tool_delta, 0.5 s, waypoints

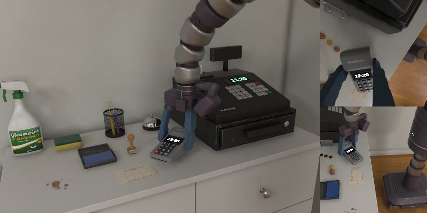R 73 430 878, -1 100 0, 85 1 -53, 86. Camera 480, -1 32 95, 100 4 0

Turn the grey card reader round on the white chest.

R521474513500501415490
